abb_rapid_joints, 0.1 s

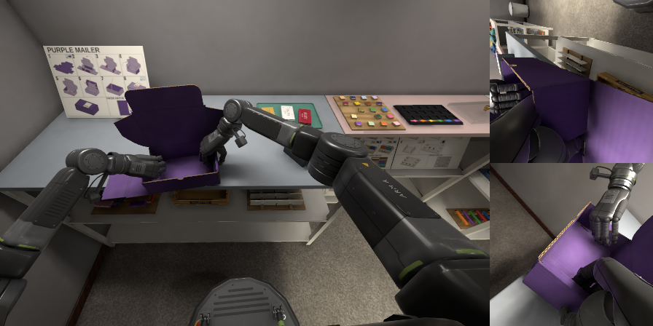R joints 77 4 -79 48 101 -68 -63, 545 61 810, 1 -5 -100, -17 98 -5, 16, tips 17 34 122, 21 64 124, 4 65 123, -13 66 122, -28 68 109. L joints 31 47 -25 94 75 -62 -106, 545 284 799, 70 5 -71, 20 94 27, 0, tips 17 -43 123, 16 -56 126, 4 -50 123, -12 -51 120, -27 -50 109. Torso joints 256. Base. Head -5 47. Camera 105 -7 1340, 63 -6 -77, -8 -100 1
T_ROB_R: MoveAbsJ [76.9,3.5,-79.2,48.3,100.8,-67.8,-63.2], vmax, fine, tool0;
T_ROB_R: g_MoveTo 15.6;
T_ROB_R: Set_thumb [16.9,34.1,122.2];
T_ROB_R: Set_index [20.6,64.1,123.8];
T_ROB_R: Set_middle [4.0,65.2,123.4];
T_ROB_R: Set_ring [-12.5,66.2,121.8];
T_ROB_R: Set_little [-27.7,68.0,109.5];
T_ROB_L: MoveAbsJ [30.9,46.6,-25.1,93.7,74.8,-62.5,-105.5], vmax, fine, tool0;
T_ROB_L: g_MoveTo 0.0;
T_ROB_L: Set_thumb [17.2,-43.0,122.8];
T_ROB_L: Set_index [16.0,-55.8,125.8];
T_ROB_L: Set_middle [3.7,-50.0,122.7];
T_ROB_L: Set_ring [-11.6,-50.9,120.2];
T_ROB_L: Set_little [-27.1,-50.1,108.9];
Set_torso [255.9];
Set_base [0.0,0.0,0.0];
Set_head [-4.7,46.6];

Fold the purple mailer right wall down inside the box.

T_ROB_R: MoveAbsJ [77.1,3.5,-79.2,48.4,100.8,-67.9,-63.0], vmax, fine, tool0;
T_ROB_R: g_MoveTo 0.0;
T_ROB_R: Set_thumb [18.9,54.9,114.7];
T_ROB_R: Set_index [20.6,54.0,121.2];
T_ROB_R: Set_middle [4.1,60.6,122.9];
T_ROB_R: Set_ring [-12.5,63.7,121.8];
T_ROB_R: Set_little [-27.7,65.5,109.5];
T_ROB_L: MoveAbsJ [30.1,46.3,-25.4,92.7,75.1,-61.8,-107.4], vmax, fine, tool0;
T_ROB_L: Set_thumb [18.7,-68.5,109.8];
T_ROB_L: Set_index [19.5,-37.6,118.7];
T_ROB_L: Set_middle [4.4,-46.1,121.1];
T_ROB_L: Set_ring [-11.7,-51.5,120.2];
T_ROB_L: Set_little [-27.4,-50.7,108.5];
